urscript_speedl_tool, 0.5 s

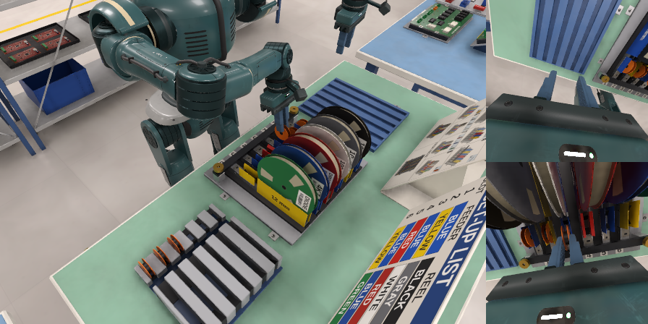R 118 640 690, 15 98 -14, -68 0 -73, 11. L 320 538 945, 1 100 0, -60 1 -80, 40. Base. Camera 757, 1 76 65, 100 -1 0

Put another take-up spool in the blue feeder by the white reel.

speedl(in_tool([0.002, 0.003, 0.067, 0.00, 0.00, 0.00]), a=5) # right
rq_move(255) # right
speedl(in_tool([0.000, 0.000, 0.000, 0.00, 0.00, 0.00]), a=5) # left
rq_move(163) # left
set_base([0.000, 0.000, 0.000])
